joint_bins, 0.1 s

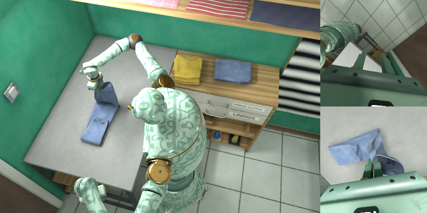R joints 128 59 -120 106 -107 97 26, 477 -324 208, 1 0 -100, -22 -97 -1, 5. L joints 109 77 -88 131 141 -120 25, 362 323 227, -1 0 -100, 94 33 0, 40. Torso joints 298. Base. Camera 24 602 1501, 5 -54 -84, -100 -5 -2

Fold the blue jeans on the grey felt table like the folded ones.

131 134 126 131 125 130 126 0 128 129 128 128 128 128 128 94 128 129 132 130
